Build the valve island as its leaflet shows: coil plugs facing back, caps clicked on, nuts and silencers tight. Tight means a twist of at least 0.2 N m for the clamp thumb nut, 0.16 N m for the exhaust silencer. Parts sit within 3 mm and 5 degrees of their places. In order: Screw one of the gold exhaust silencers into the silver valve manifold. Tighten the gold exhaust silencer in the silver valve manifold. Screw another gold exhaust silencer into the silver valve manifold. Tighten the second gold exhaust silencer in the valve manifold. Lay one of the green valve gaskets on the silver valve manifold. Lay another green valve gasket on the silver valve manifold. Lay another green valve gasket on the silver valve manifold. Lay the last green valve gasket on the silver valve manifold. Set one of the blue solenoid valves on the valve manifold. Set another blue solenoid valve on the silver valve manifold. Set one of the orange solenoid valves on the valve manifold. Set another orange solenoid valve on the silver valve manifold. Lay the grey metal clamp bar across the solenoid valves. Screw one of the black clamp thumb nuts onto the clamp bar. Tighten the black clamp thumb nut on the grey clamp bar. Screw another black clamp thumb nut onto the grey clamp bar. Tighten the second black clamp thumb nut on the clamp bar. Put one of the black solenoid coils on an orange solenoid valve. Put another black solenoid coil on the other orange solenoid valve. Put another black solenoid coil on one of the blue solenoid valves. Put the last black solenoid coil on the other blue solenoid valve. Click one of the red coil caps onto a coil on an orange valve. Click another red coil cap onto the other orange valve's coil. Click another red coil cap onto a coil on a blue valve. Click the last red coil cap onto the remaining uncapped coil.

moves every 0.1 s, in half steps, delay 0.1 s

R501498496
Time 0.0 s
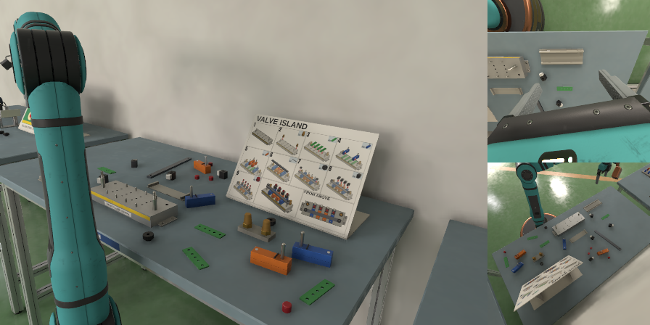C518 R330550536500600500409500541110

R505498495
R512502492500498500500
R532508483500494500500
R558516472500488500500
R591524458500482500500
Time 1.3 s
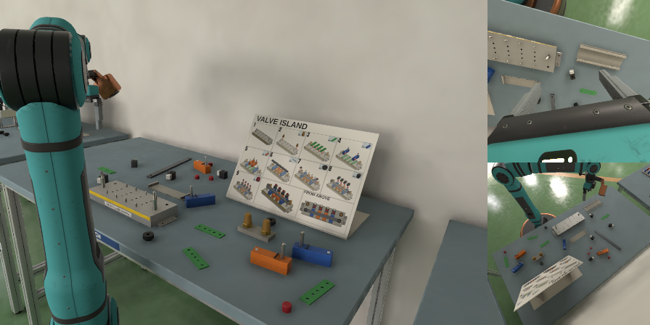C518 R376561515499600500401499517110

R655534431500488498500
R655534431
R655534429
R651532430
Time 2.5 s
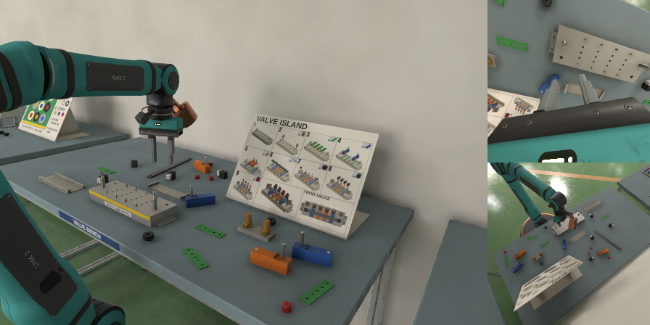C518 R444578483499600500401499515038

R637530438499508496500
R642532436
R646532435
R651532432
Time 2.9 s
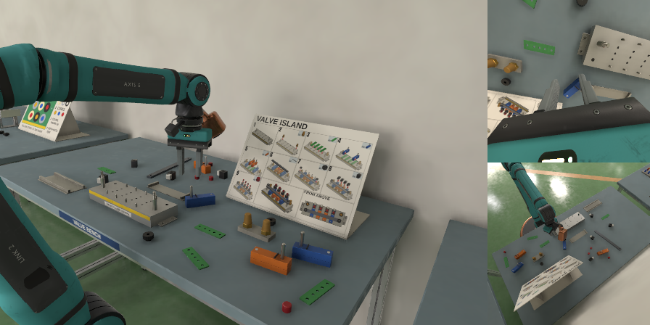C518 R466583473499600500402499519038

R655532431498500498500
R657534429498496498500
R653534430498494498500
R644534433498490498500
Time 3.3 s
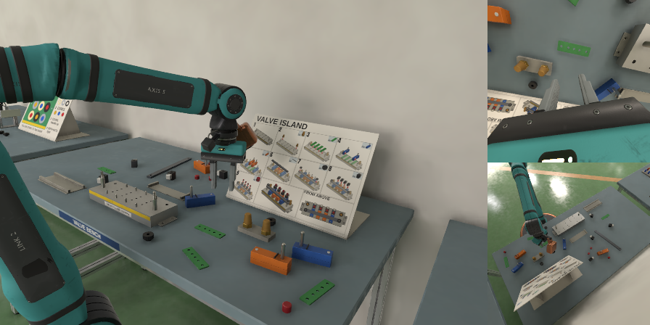C518 R490588462499600501402499518038

R629534440498490498500
R604534452498492498500
R573534467498494498500
R544532480
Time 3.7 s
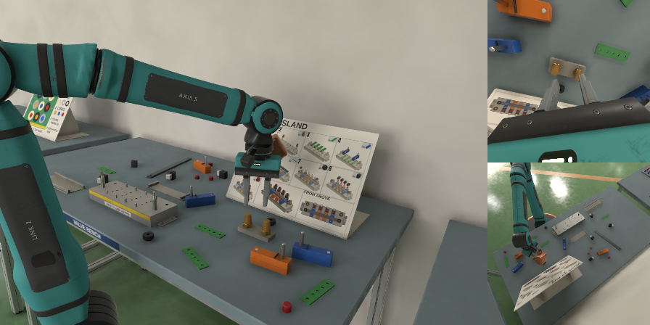C518 R510594453499600501401499513038

R522528490
R509522496
R502516498
hold
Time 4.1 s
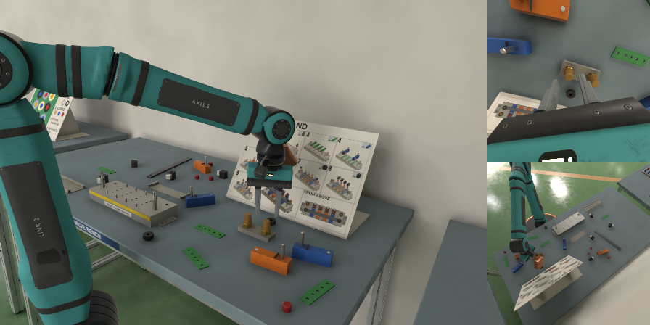C518 R514599451500600500401500512038

R498504500
hold
hold
hold
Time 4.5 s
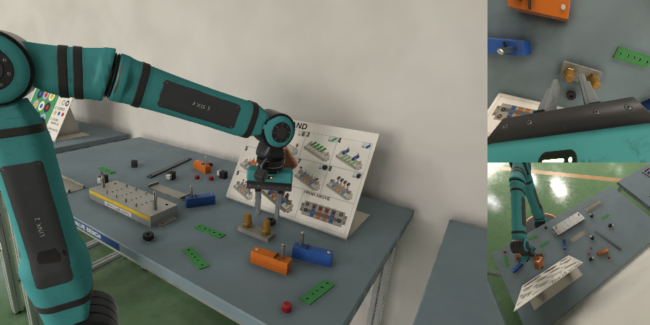C518 R514600452500600500401500512038

hold
hold
hold
R496496497
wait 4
R498510500
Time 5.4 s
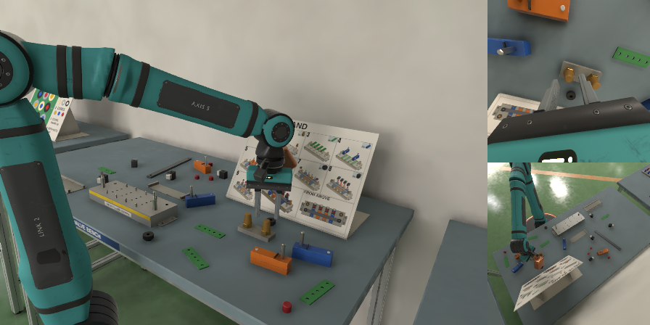C518 R514600451500600500401500512038

R498526502
R498546502
R498558502
R498552500
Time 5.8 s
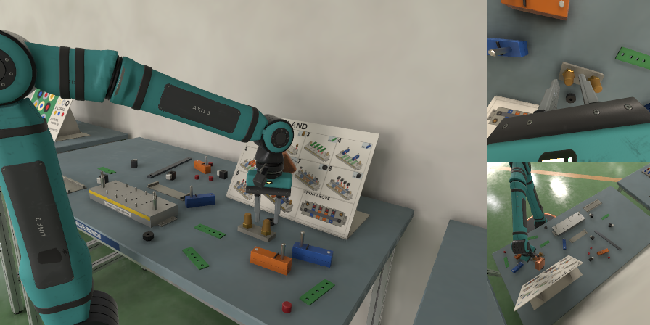C518 R514606452500600500401500512038

R498538500
hold
hold
hold
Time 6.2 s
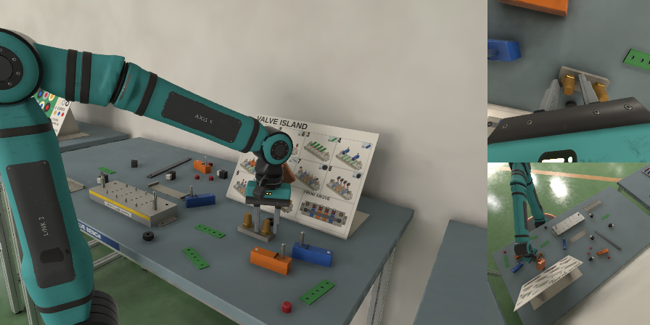C518 R514611452500600500401500512038

R498498498500498500474
hold
hold
hold
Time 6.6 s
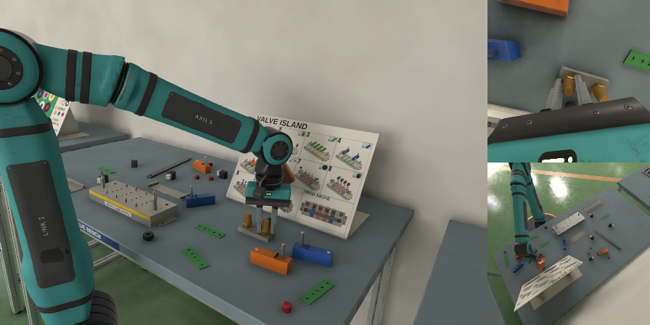C518 R514611452500600500401500511023

R498498500
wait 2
R498486500
R496468499
R494434501500498500500
R487408502500490500500
R470400511500472500500
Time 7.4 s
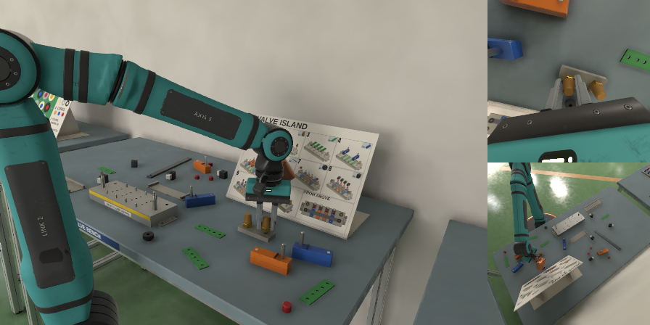C518 R513605452500600500401500511023

R446412519500452500500
R419440530500426500500
R400468537502406502500
R387486540502392502500
